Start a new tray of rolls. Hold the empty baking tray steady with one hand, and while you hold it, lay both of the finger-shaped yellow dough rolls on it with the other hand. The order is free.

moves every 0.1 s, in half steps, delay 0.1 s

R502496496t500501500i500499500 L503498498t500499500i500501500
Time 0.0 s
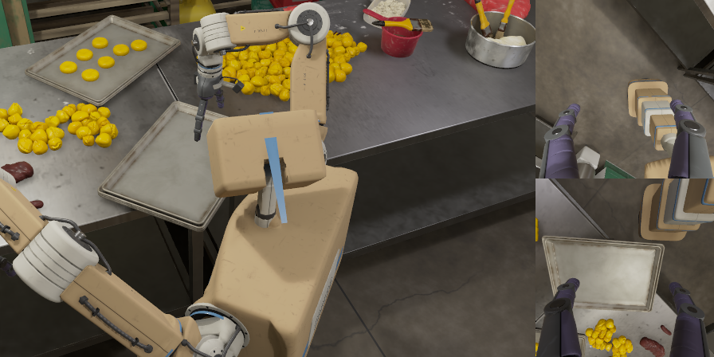C545 R483764561500600500465500406126t500426646i500574647e539687551 L390756410500600500535500594126t500575646i500426647e439692384

R509498506t500512500i500488500 L512504509504500500500t500488500i500512500
R518500522501502502500 L525510529511500495500i500512500e498498473
R528502534503504505500t500510499i500490499 L540516550519500493500t500490500i500511500e495498458
R535502542503504505500t500507499i500490499 L552520565525500491500t500493500i500511500e486510450
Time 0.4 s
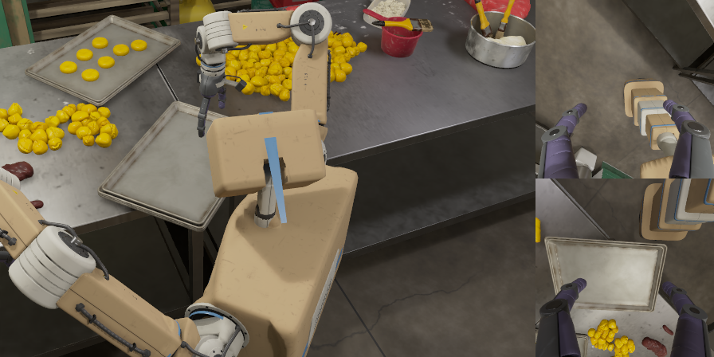C545 R485765564499600500464500407109t500437646i500562647e540687552 L393758414502600504535495594109t500563646i500437647e439691381

R543504551503504505500t500506500i500489500 L560524574530500488500t500494500i500511500
R544504555503504505500t500505500i500488500 L559524576532500487500t500495500i500511500
R547504560505504504500t500506500i500488500e533506501 L559524581532500487500t500494500i500511500
R548504562506506506500t500507500i500488500e531504497 L561526584533502489500t500493500i500511500
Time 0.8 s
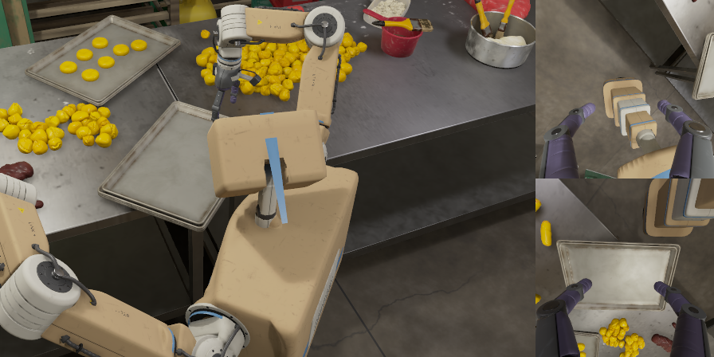C545 R494766575495600501462499408088t500445646i500549647e548691555 L405763431509597524534475591089t500556647i500450647e435695371

R548504562506506506500t500508500i500488500 L562526582533502489500t500492500i500511500
R548506562504506507500t500508500i500488500 L562526582534500486500t500492500i500505500
R548504562506506506500t500508500i500489500 L562526582534500486500t500492500i500504500
R548504562505506504500t500508500i500495500 L562526582532500487500t500492500
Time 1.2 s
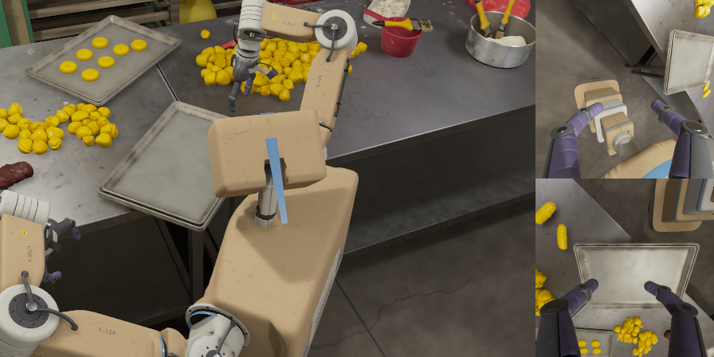C545 R503768589490599504458500409063t500455646i500535647e556693555 L417769449517588544531453583068t500546647i500461647e428706366

R548504562505504504500t500510500i500496500 L562526582533500489500t500504500
R548504562506504506500t500511500i500498500 L561528584535500488500t500494499i500515497
R548504559506506506500t500507499i500487497 L560528583534500486500t500496500i500501500
R548504559505506504500t500504500i500499500 L562528582532500487500t500489499i500511498
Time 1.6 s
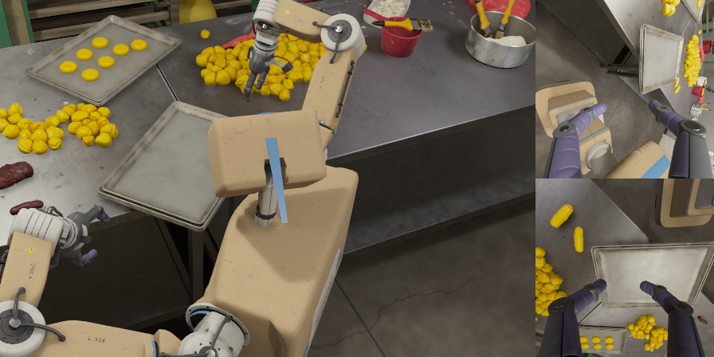C545 R513769602486599507455500411046t500467646i500529647e560697557 L430774467524575562527434570055t500540646i500469646e422718367

R548504562503506505500t500508499i500491498 L563528583533500489500t500499500i500493501
R548504562504506507500t500501500i500505501 L561528584535500488500
R547504560506506506500i500505501 L561530584535500488500
R546504559506504506500t500497501 L562530582533500489500i500497500
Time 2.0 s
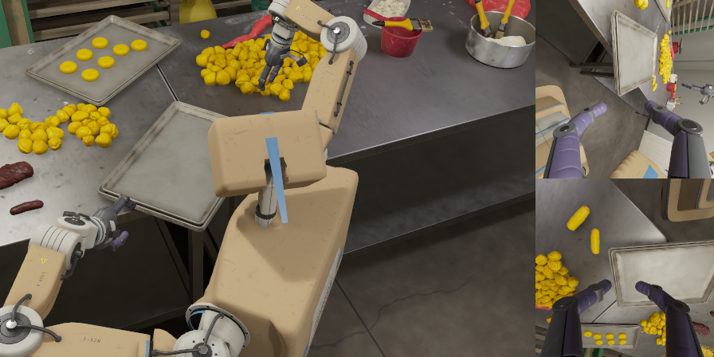C545 R523771616482598509452499413037t500472645i500525646e561700559 L443780485530557576521418554056t500537646i500465647e418733374

R544504555505504504500 L561528580530500488500
R541504552505504504500 L558528579530500488500
R538502547505504504500 L556526576530500488500
R535502542503504505500 L552524569528498492500
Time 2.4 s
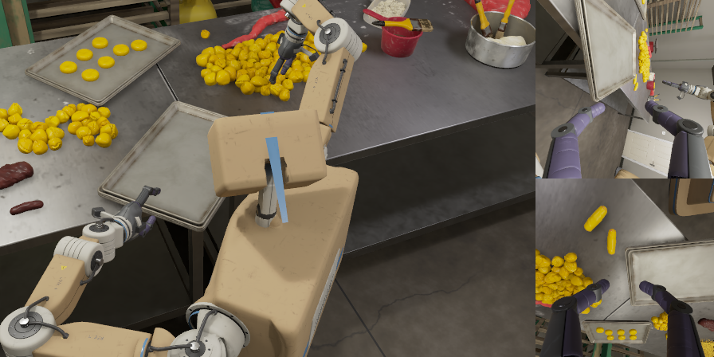C545 R531773628479597512449500414043t500470646i500529647e559703562 L455785503535538586513407535058t500538646i500463647e419750386

R529500536504504502500 L545522557524498493500
R526502531504504502500 L538518550520498495500
R520500521 L527512533514500496500
hold
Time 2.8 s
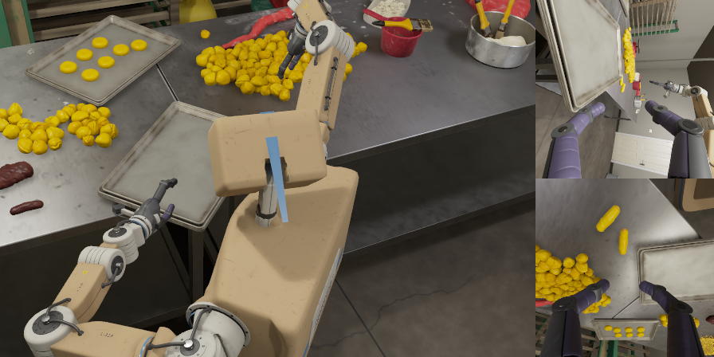C545 R537774636477596514447500415043t500470646i500529647e555707566 L464789515536523590508403521058t500538646i500463647e425764395

hold
hold
hold
hold
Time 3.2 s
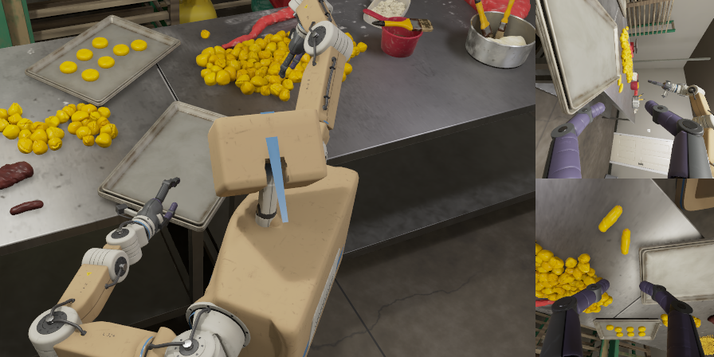C545 R537774636477596515447500415043t500470646i500529647e554708566 L464790516536521591508402520058t500538646i500463647e426766397

hold
R501496494 L502496496
R502494492 L502496496502500499500
L502496496
R501496494
hold
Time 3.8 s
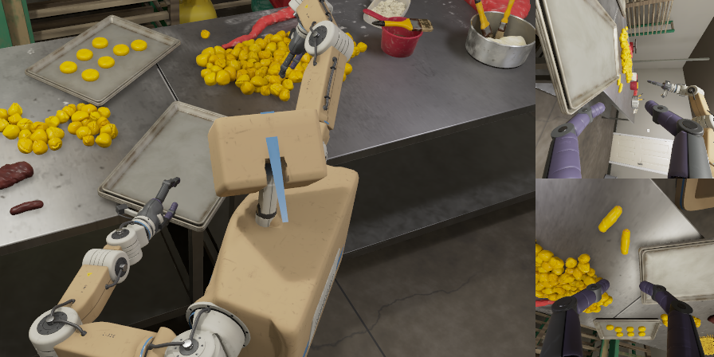C545 R538773636477596515447500415043t500470646i500529647e554707566 L465790516536520591508402519058t500538646i500463647e426767397

hold
R502504496e497508502 L501506497e500504504
R501518494e498520501 L502518496e502522503
R501532494e498534501 L502532496e502542503
R500542496e498544501 L501544497e504556502
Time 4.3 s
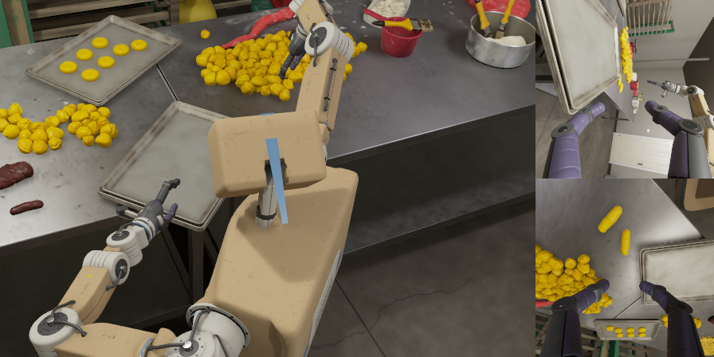C545 R538775636477596515447500415043t500470646i500529647e555709566 L465791515536520591508402519058t500538646i500463647e426769397

R501550497e499548503 L501552497e505560504
R502548496e499546503 L501548497e505556504
R502540496e497544502 L502540499e502548503
R501538494e496542500 L501538497e500546504
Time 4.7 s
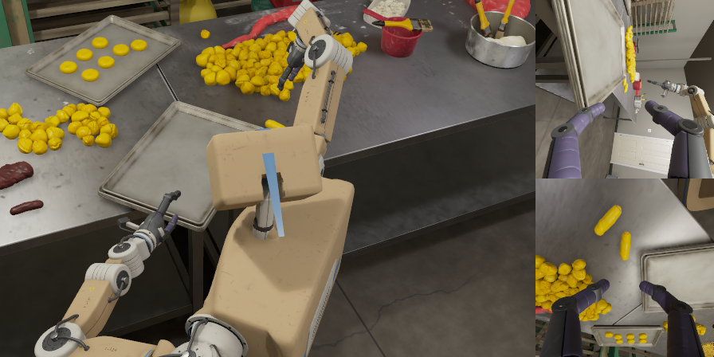C545 R537786636477596514447500415043t500470646i500529647e555718566 L465802515536520591507402519058t500538646i500463647e427781396

R501538494e494544501 L502540496e500548504
R501540494e495546503 L501540497e499550503
R502538496e493546504 L501538497e500548504
R502538496e492544502 L502538496e500548504
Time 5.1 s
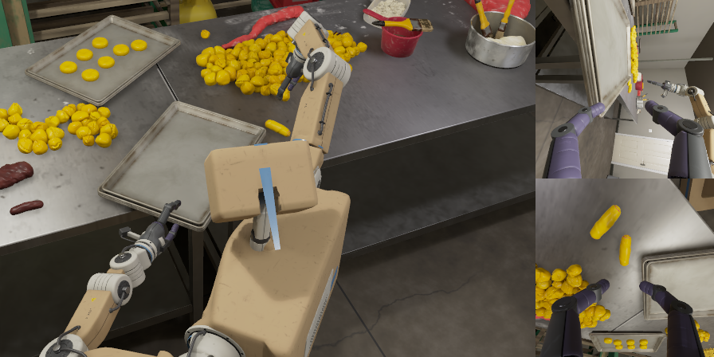C545 R537795636477596515447500415043t500470646i500529647e555726565 L464811516536520591507402519058t500538646i500463647e427791396

R501538497e494544501 L502538496e500548504
R500540496e494544501 L503540498e500548504
R501542494e495546503 L501542497e500550504
R502538496e494544501 L501540497e500550504
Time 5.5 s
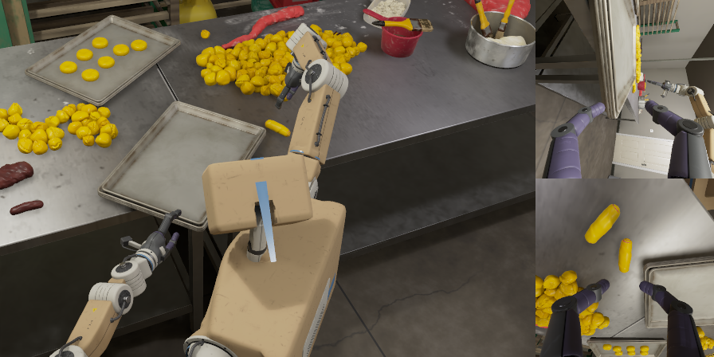C545 R537804636477596515447500415043t500470646i500529647e555735565 L465820515536520591507402519058t500538646i500463647e426801396

R502530496e491540501 L501532497e498546504
R501520494e490532499 L501520497e496536505
Le499518506
hold
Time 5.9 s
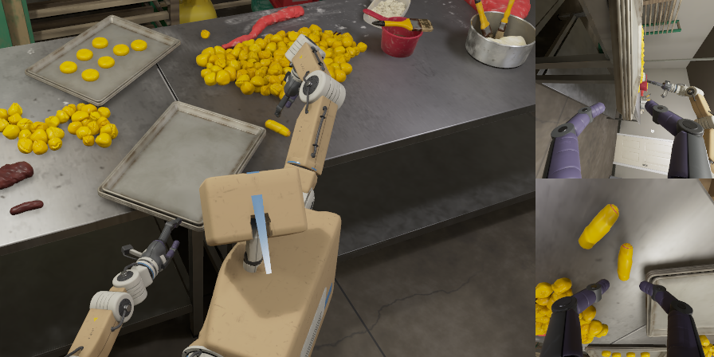C545 R538811636477596515447500415043t500470646i500529647e555742565 L465827515536521591507402519058t500538646i500463647e426810397

L503496498
hold
hold
R499518498499502498500 L507502519
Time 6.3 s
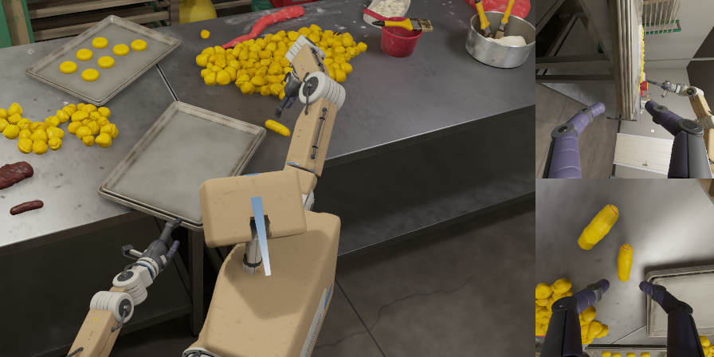C545 R538811636477596515447500415043t500470646i500529647e555742564 L465827515536521591508402519058t500538646i500463647e426811397

R497538499499504498500 L515506540
R498554504498506497500 L521510557
R495556503498506497500 L523512561t500494500i500506500
R494550501 L522514555498498501500t500488500i500512500
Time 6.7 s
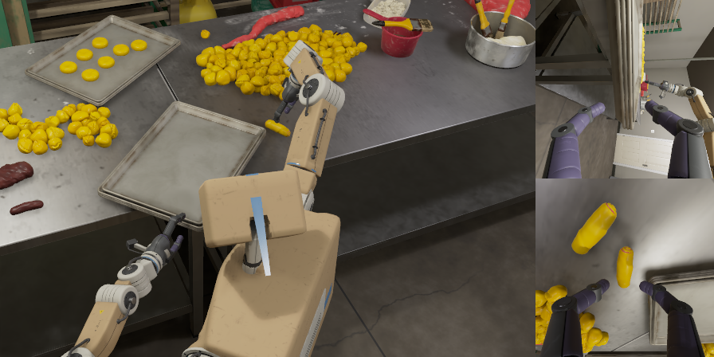C545 R537818636479597514445500417043t500470646i500529647e555746566 L467828523537520591508402519058t500538646i500463647e429811404

R493542500 L519514547t500488500i500512500
R496532500 L518512536t500488500i500512500
R497524499 L513508525t500488500i500512500
R499512498 L507502515t500488500i500512500
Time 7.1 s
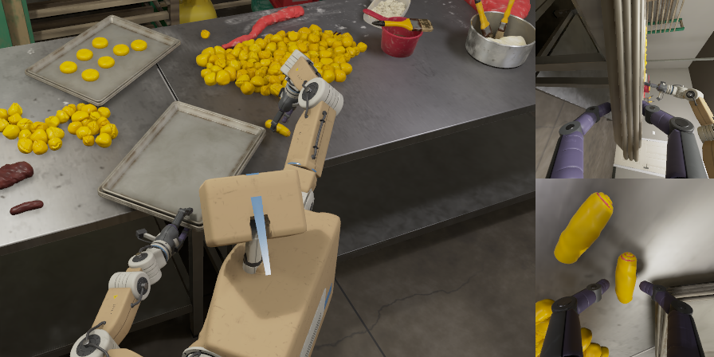C545 R536828638480597514444500417043t500470646i500529647e555751569 L471832534536521591508402520032t500524646i500476647e436811414

L502498503t500497499i500504499
R500496496 Lt500496497i500506497
Lt500493496i500510495
Lt500492497
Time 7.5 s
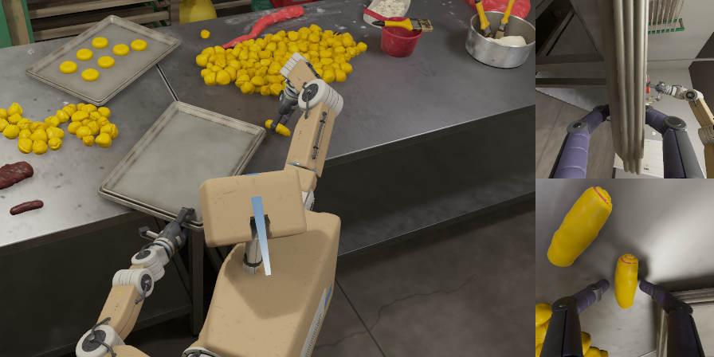C545 R535830638480597514444500417043t500470646i500529647e555752569 L472832536536521591508402520015t500517645i500485646e437811416

Lt500492498i500509497
hold
R501494494
Lt500492497
R502496496
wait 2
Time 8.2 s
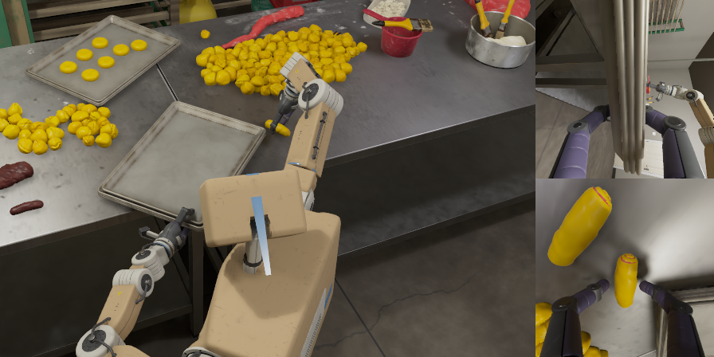C545 R535829638480597514444500417043t500470646i500529647e555751569 L472832536536521591508402520014t500516646i500486645e437811416

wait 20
R501496494
Rt500506500i500494500
R501496494t500512500i500488500
Rt500513500i500488500
Rt500502499i500497499
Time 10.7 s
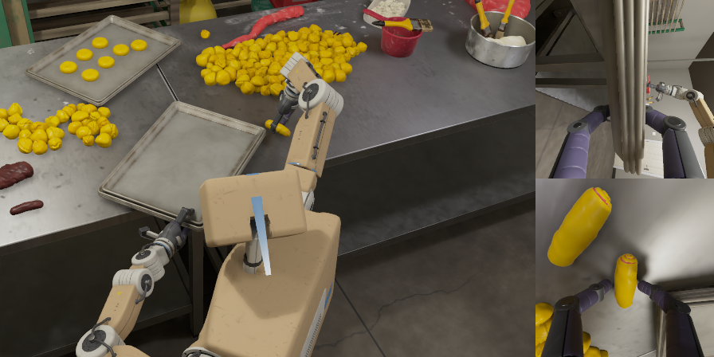C545 R535829638480597514444500417032t500476646i500524647e555751569 L472832536536521591508402520014t500516646i500486645e437811416

Rt500504498i500494498
Rt500505498i500494498
Rt500505499
Ri500495499
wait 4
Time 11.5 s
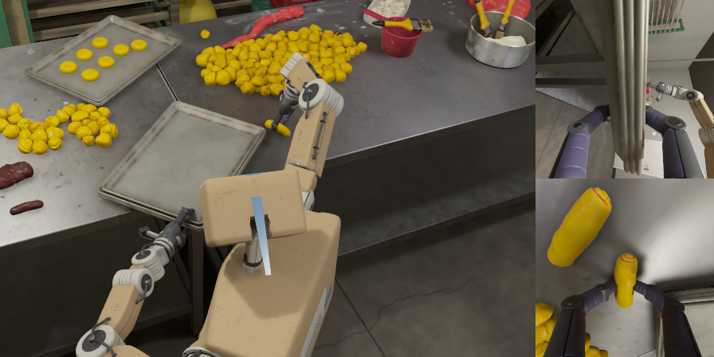C545 R535829638480597514444500417020t500482645i500518646e555751569 L472832536536521591508402520014t500516646i500486645e437811416

R501486494
R501474494
R501462494
R500454493
R501452490
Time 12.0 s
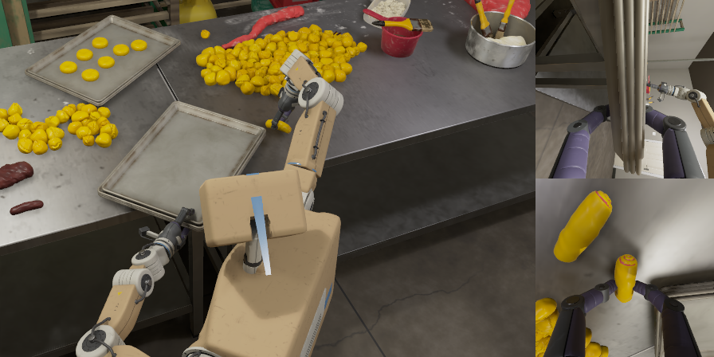C545 R535826637480597514444500417019t500482645i500518646e555749568 L472832536536521591508402520014t500516646i500486645e437811416

R503458489
R502474492
hold
hold
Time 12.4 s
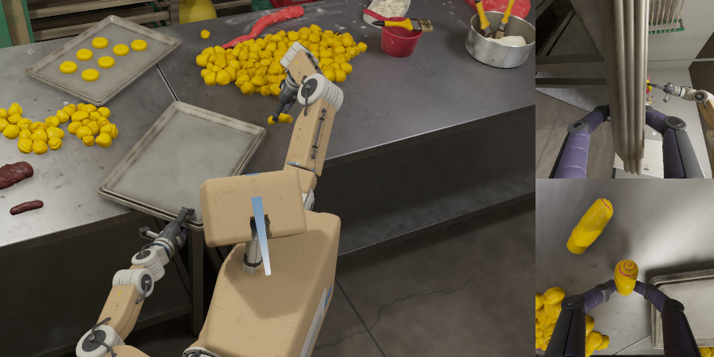C545 R535818636480597514444500417019t500482645i500517646e554745566 L472832536536521591508402520014t500516646i500486645e437811416

hold
R501496494
Li500508497
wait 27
R487482487500498500500
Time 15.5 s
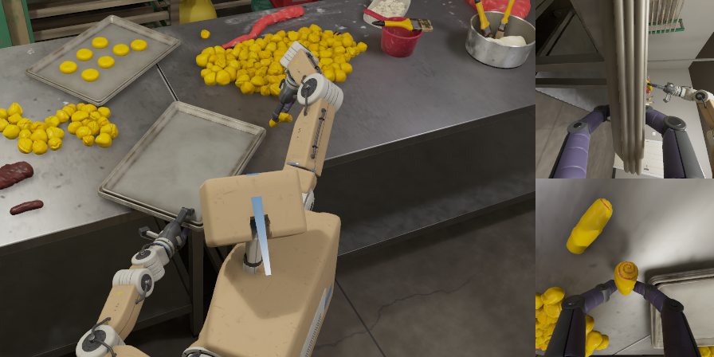C545 R535818636480597514444500417017t500483645i500517646e554745566 L472832536536521591508402520014t500516646i500486645e437811416

R471468476500496500500
R455458465500494500500
R442462456500492500500
R430472447500490500500
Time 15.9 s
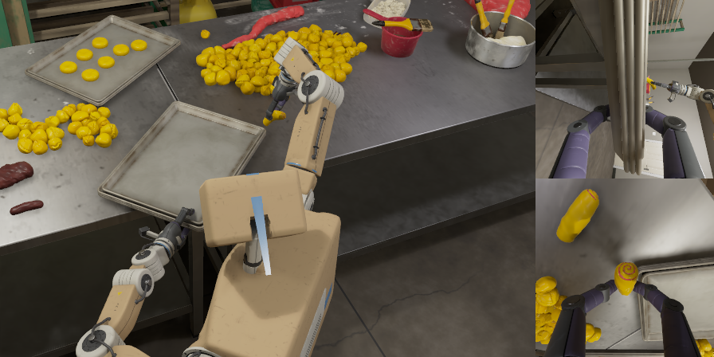C545 R528812631480597513446500416017t500483645i500517646e553741564 L472832536536521591508402520014t500516646i500486645e437811416

R419482442498490501500 Lt500491496
R415488438498490501500
R416494439498488501500
R412494437498488501500 Lt500492497
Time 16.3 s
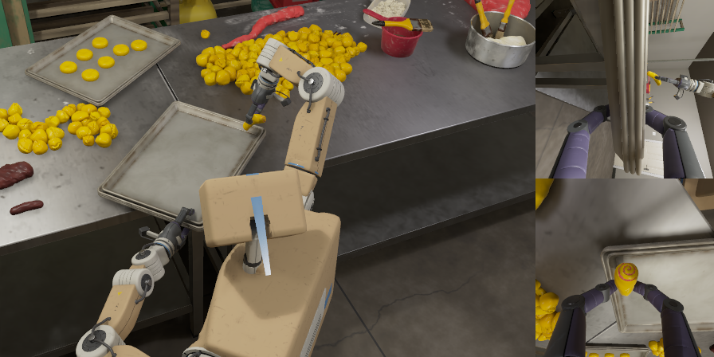C545 R511809620479597512452500412017t500483645i500517646e553736560 L472832536536521591508402520013t500516645i500486645e437811416

R413494439499490503500
R416494439501490502500
R415496438498488501500
R418502440498490501500
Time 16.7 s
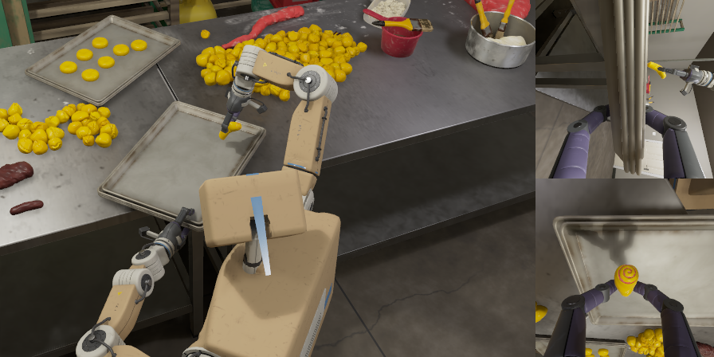C545 R493809608478597511459501409017t500483645i500517646e549734560 L472832536536521591508402520013t500516645i500486645e437811416

R425510447499492503500
R449528463499494503500
R474546476
R497550488
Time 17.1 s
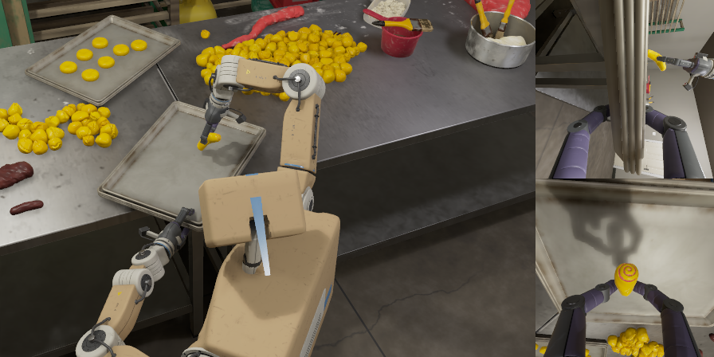C545 R479814599478597509464500407017t500483645i500517646e542734561 L472832536536521591508402520014t500516645i500486645e437811416

R509546492
R510536494
R509528495
hold
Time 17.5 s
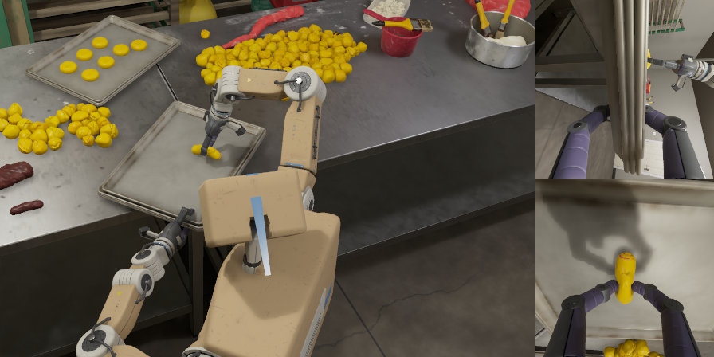C545 R480823598477597508464499407017t500483645i500516646e543738564 L472832536536521591508402520013t500516645i500486645e437811416

R503502498
hold
hold
hold
hold
hold
R502498499
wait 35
Lt500491497
hold
hold
Rt500500501i500499500
Rt500496501i500504501
Rt500492501i500508501
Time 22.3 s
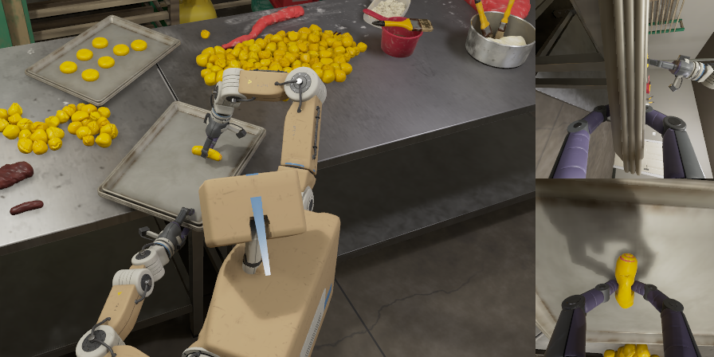C545 R480825598477597508464500407018t500482646i500517646e544740565 L472832536536521591508402520013t500516646i500486645e437811416

Rt500492500i500509500
hold
R502496496i500503500
hold
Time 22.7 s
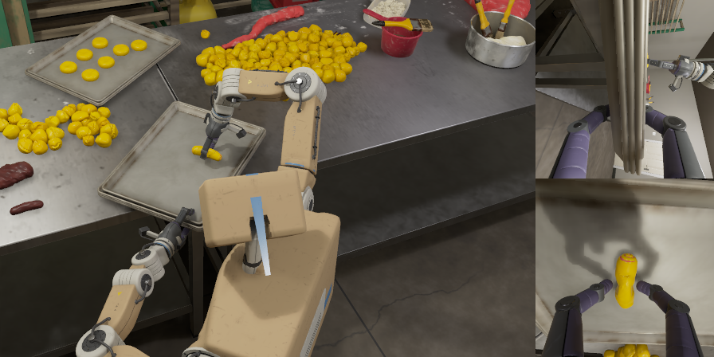C545 R481825598477597508464500407035t500474646i500525646e544740565 L472832536536521591508402520013t500516646i500486645e437811416

Rt500497500i500503500
R503480498t500496500i500504500
R503460498
R509436499500504500500 Li500508498
R515422502499508498500
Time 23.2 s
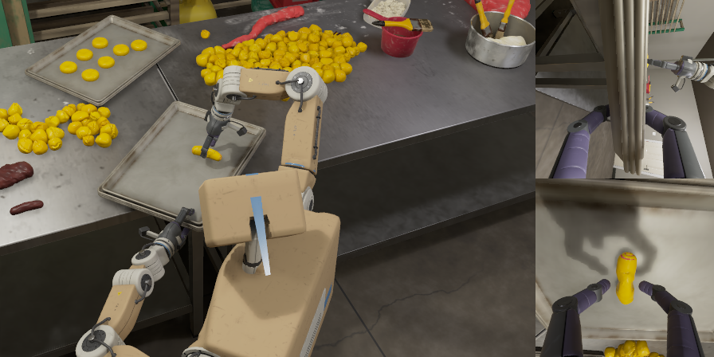C545 R481821598477597508464500407042t500470646i500529646e544738564 L472832536536521591508402520013t500516646i500486645e437811416

R540426515499516498500
R569448532498528497500 Li500508497
R592474547495536496500
R598492552495538496500
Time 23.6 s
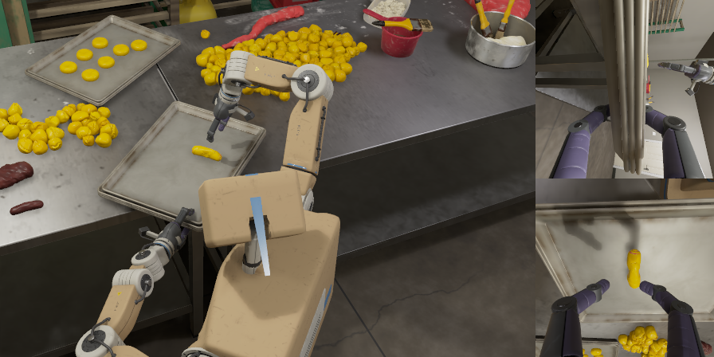C545 R489808602479597510454499411043t500470646i500529646e548733559 L472832536536521591508402520013t500516646i500486646e437811416

R601502553497538495500
R601506553497538495500
R604506554496538493500
R602506555496538493500
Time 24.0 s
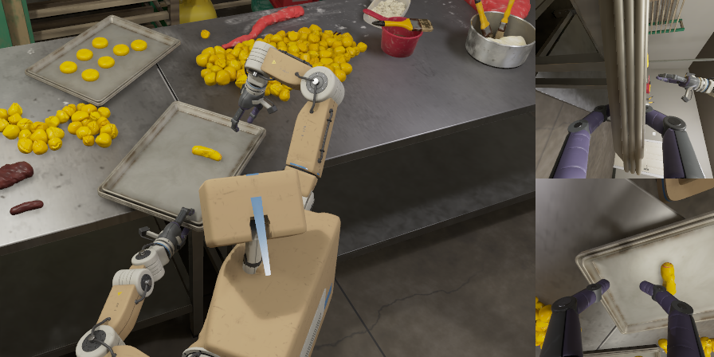C545 R509808613484598511432497427043t500470646i500529646e554735559 L472832536536521591508402520013t500516646i500486646e437811416

R601504553497538495500
R602506555497538495500
R601506553497536495500
R598506552499536494500
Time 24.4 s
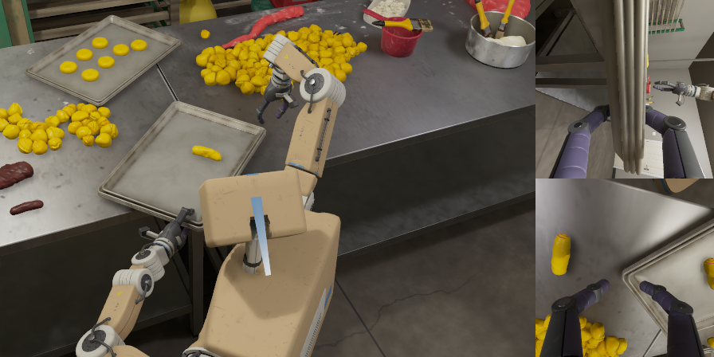C545 R530809624489599511415497448043t500470646i500529646e553737561 L472832536536521591508402520013t500516646i500486646e437811416

R588504547499534494500
R577504542499530494500
R569502535500526496500
R558502530500520496500
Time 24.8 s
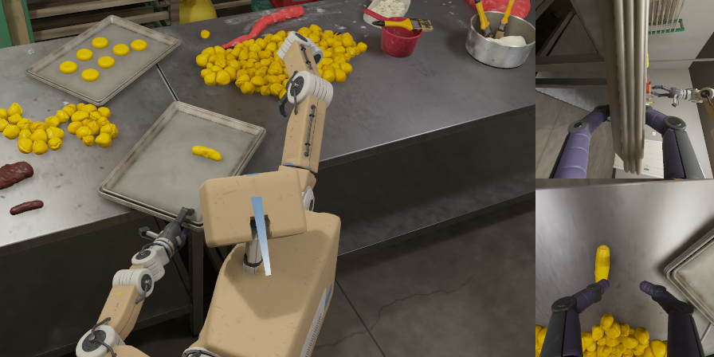C545 R548811634495599510405498469043t500470646i500529646e546745568 L472832536536521591508402520013t500516646i500486646e437811416

R539500518499514498500
hold
hold
R500496496502500499500
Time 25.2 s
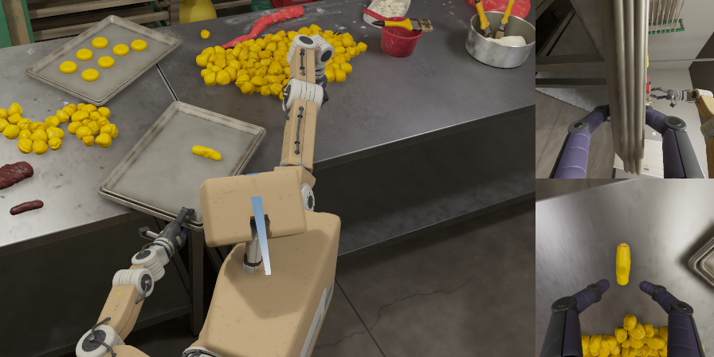C545 R556811639497600509402499479043t500470646i500529646e544752572 L472832536536521591508402520013t500516646i500486646e437811416

hold
hold
hold
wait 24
R504516495
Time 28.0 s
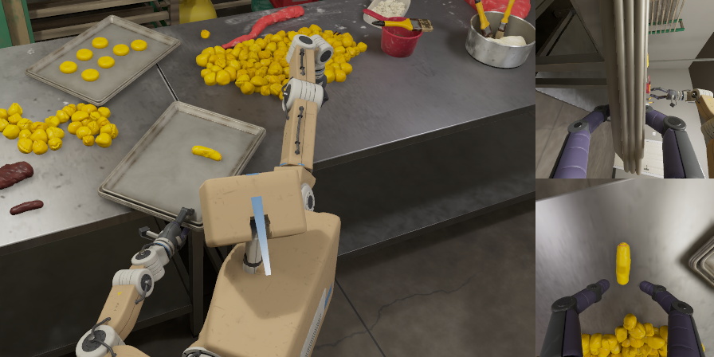C545 R556811639498599510402500479043t500470646i500529646e543752572 L472832536536521591508402520013t500516646i500486646e437811416

R506536494500498500500
R507552496
R505552497500498500500
R503548498
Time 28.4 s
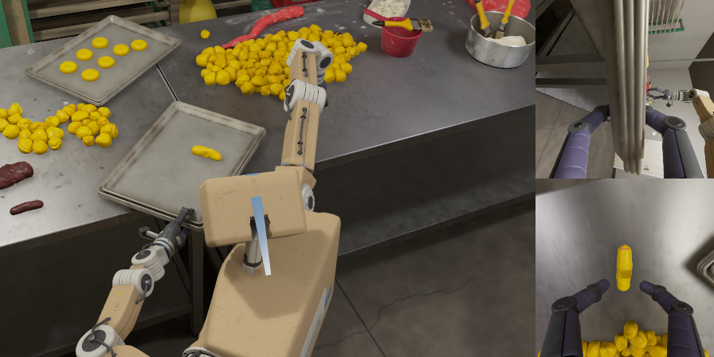C545 R557818639498599510402500479043t500470646i500529646e545754572 L472832536536521591508402520013t500516646i500486646e437811416

R502540499
R502534499
R501524497
hold
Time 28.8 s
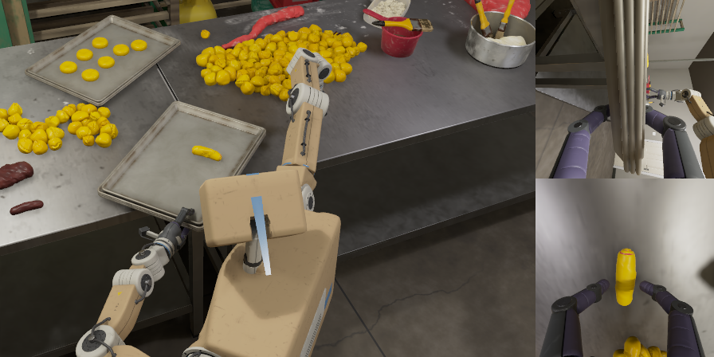C545 R557828640498600509402500478043t500470646i500529646e547758573 L472832536536521591508402520013t500516646i500486646e437811416

R501500494503500501500
hold
Rt500506500i500494500
Rt500512500i500488500
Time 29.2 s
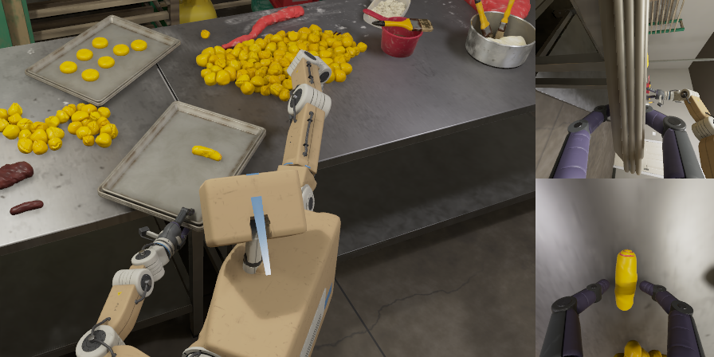C545 R557830640497599510402500478043t500470646i500529646e549758573 L472832536536521591508402520013t500516646i500486646e437811416

Rt500512500i500488500
Rt500501500i500498500
Rt500503499i500495499
Rt500504498i500494498
Rt500505499
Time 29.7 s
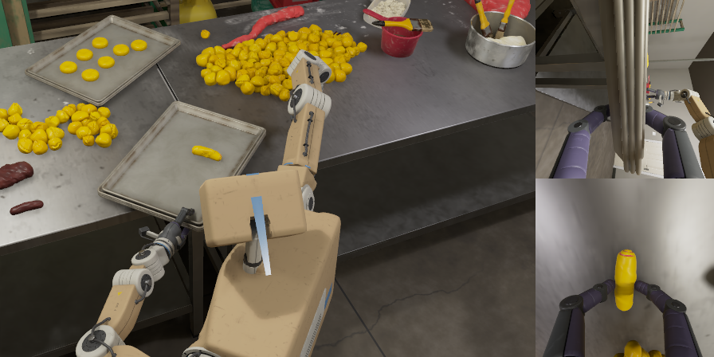C545 R557830640497599510402500478025t500480646i500521647e549758573 L472832536536521591508402520013t500516646i500486646e437811416

hold
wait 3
R500496493
hold
hold
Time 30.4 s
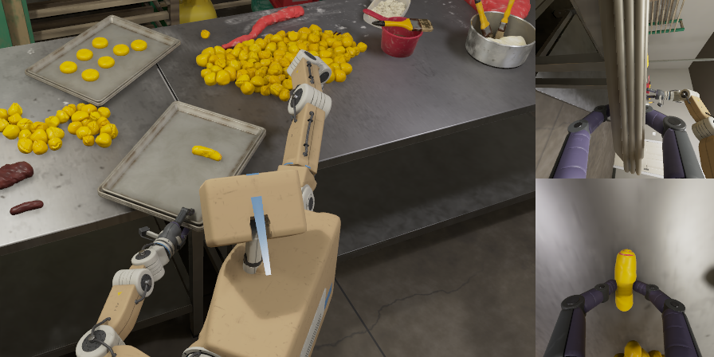C545 R557830640497599510402500478021t500481646i500519646e549758573 L472832536536521591508402520013t500516646i500486646e437811416

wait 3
R500486496
R500474496
R500462493 Lt500492497
R501454490
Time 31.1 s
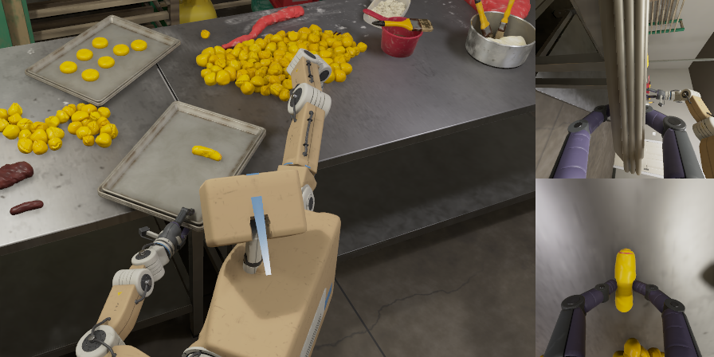C545 R557828640497599510402500478020t500482646i500518646e548757573 L472832536536521591508402520013t500516646i500486646e437811416

R500454488
R500458488
R501474490
R501488494
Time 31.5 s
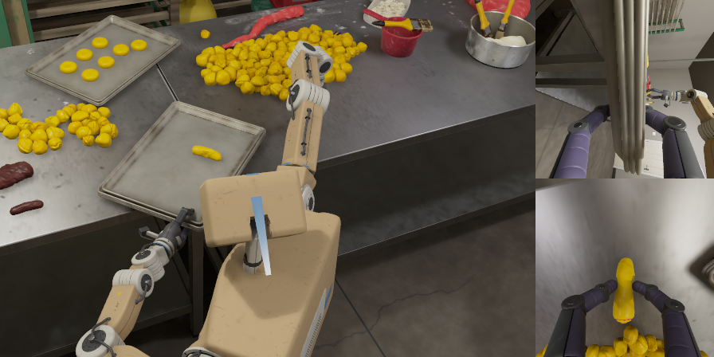C545 R557819638497599510402500478020t500482646i500518646e547753572 L472832536536521591508402520013t500516646i500486646e437811416

hold
hold
R501496494
hold
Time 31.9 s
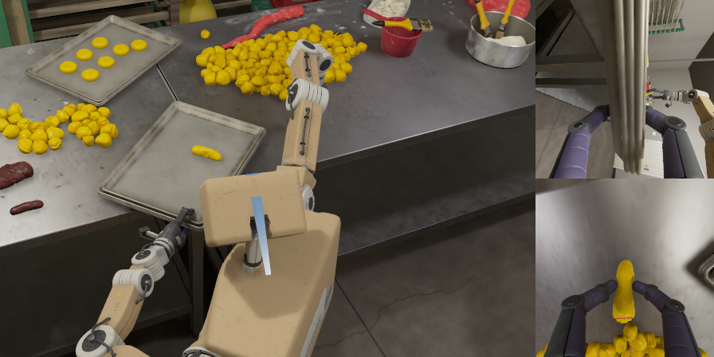C545 R557818638497599510402500478019t500482646i500518646e547753572 L472832536536521591508402520013t500516646i500486646e437811416

hold
hold
hold
hold
